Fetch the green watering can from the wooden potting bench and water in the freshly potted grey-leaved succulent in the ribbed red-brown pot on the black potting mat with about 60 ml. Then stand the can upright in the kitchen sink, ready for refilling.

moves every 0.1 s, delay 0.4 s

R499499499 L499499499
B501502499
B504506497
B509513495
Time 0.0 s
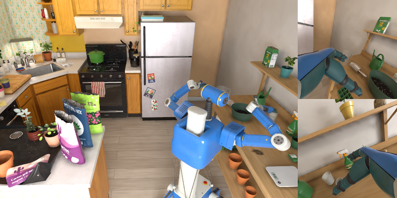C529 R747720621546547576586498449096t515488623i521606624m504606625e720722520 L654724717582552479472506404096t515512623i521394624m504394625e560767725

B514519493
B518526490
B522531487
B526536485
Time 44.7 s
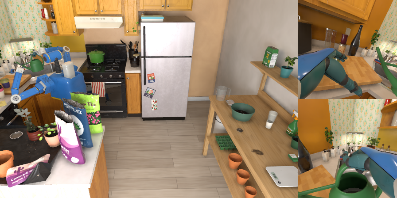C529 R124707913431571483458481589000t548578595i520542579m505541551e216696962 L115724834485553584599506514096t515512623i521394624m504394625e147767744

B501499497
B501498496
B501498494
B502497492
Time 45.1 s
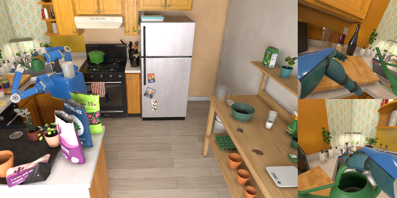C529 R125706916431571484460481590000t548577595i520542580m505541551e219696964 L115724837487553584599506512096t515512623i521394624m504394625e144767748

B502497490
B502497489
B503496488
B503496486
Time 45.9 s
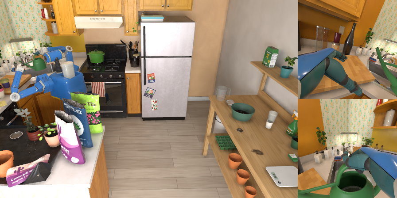C529 R128706924430571488465481592000t548577595i520542580m505541551e224696968 L114724846491552585600506507096t515512623i521394624m504394625e139767755

B503495483
B504494483
B504494483
B503495483
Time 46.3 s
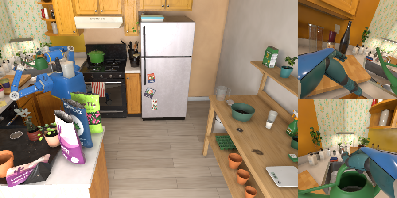C529 R132706932430571491469481593000t548577595i520542580m504541551e230696971 L113724855496553585600506502096t515512623i521394624m504394625e135767762

B503495483
B503495483
B503495484
B503495484
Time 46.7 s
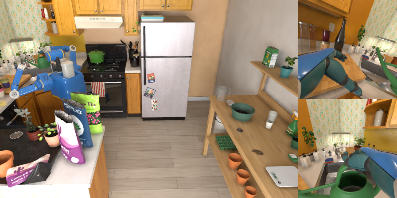C529 R136706941429571495474481595000t548577595i520542580m504541551e236696974 L113724864500553585600506496096t515512623i521394624m504394625e130767771

B503495485
B503496487
B503496488
B502497489
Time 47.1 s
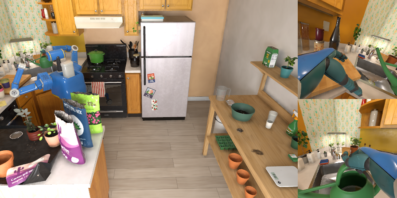C529 R141706948429571498479481596000t548577595i520542581m504541551e242696977 L114724873504552585599506491096t515512623i521394624m504394625e126767779

B502497490
B502497492
B501498494
B501499495
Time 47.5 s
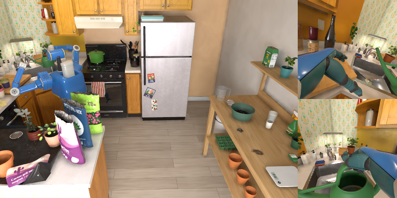C529 R144706955429571501483481597000t548577595i520542581m504541551e247696979 L115724880508553585599506487096t515512623i521394624m504394625e123767786

hold
hold
B500499499
hold
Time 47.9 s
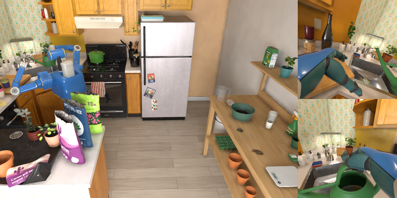C529 R147706958429571503485481597000t548577596i520542581m504541551e250696980 L115724885510553585599506485096t515512623i521394624m504394625e121767791

B500499498
B501499496
B501499495
B501499495
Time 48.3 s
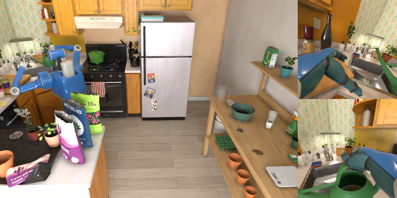C529 R147706959429571503486481597000t549576596i520542581m504541551e251696980 L115724885510552585599506485096t515512623i521394624m504394625e121767792

B501498494
B501498494
B501498493
B502498492
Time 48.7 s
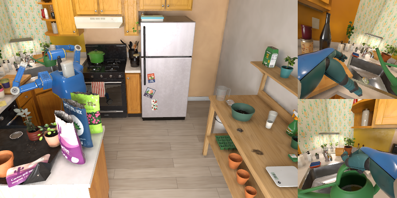C529 R148706960429571504487481597000t549576596i520542581m504541551e252696981 L116724887511553584598506484096t515512623i521394624m504394625e120767793

B502497492
B502497492
B502497491
B502497491
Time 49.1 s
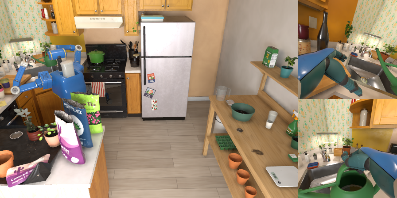C529 R150706963429571505489481598000t549576596i520542581m504541551e254696981 L117724891513552584598506482096t515512623i521394624m504394625e119767797

B501497491
B501498492
B502498492
B502498493
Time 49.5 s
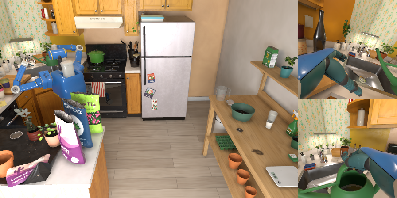C529 R153706967430571507491481598000t549576596i520542581m504541551e258696982 L117724896515552584598506479096t515512623i521394624m504394625e117767801

B497501510
B493502523
B495501517
hold
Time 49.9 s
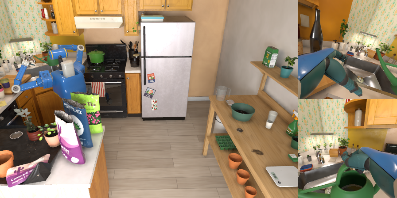C529 R157706970430570509494481598000t549576596i520542581m504541551e261696983 L119724899517552583597506477096t515512623i521394624m504394625e116767806

hold
hold
hold
hold
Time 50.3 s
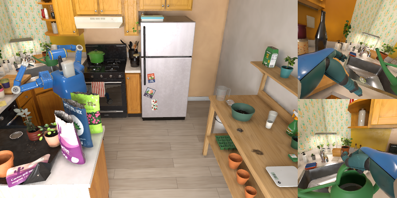C529 R153706964429571506490481598000t549576596i520542581m504541551e257696983 L118724892513552584598506481096t515512623i521394624m504394625e119767800

hold
hold
hold
hold
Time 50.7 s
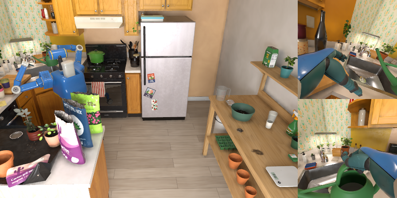C529 R153707966430571506490481598000t549576596i520542581m504541551e257696983 L118724894514553584598506481096t515512623i521394624m504394625e119767800

hold
hold
hold
hold
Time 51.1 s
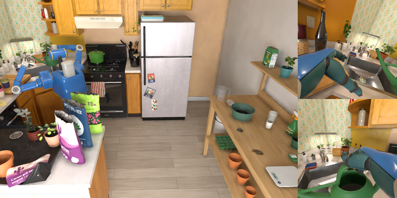C529 R153706965430571506490481598000t549576596i520542581m504541551e257696983 L118724893513552584598506481096t515512623i521394624m504394625e119767800

hold
R496498505
R488500512499499500500
R480502519498498500500
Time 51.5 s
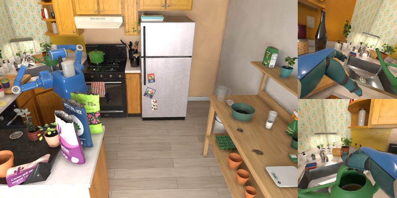C529 R153706965430571506490481598000t549576596i520542581m504541551e257696983 L118724893513552584598506481096t515512623i521394624m504394625e119767800

R474503524498498500500
R470503527498498500500
R468504530498498500500
R467504531498498501500
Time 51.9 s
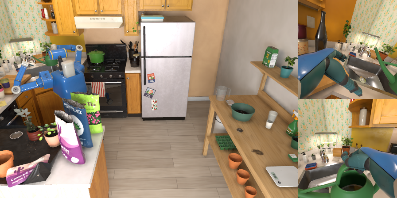C529 R149707968430571505489482598000t549576596i520542581m504541551e256697983 L118724893513552584598506481096t515512623i521394624m504394625e119767800

R466504531498498501500
R466504531497498501500e476508500
R466504531497498500500e475508498
R466504531498497500500e472510497
